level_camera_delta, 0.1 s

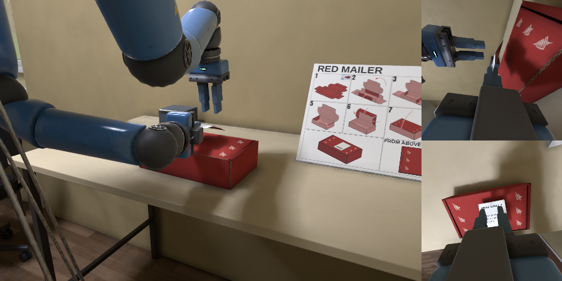R 2 163 807, 8 99 13, 87 0 -49, 26. L -42 194 723, 25 8 97, -4 100 -8, 0. Base. Camera 325, 0 30 95, 100 0 0

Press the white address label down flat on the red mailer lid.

R500518500 L499519497500502500499 B500500500
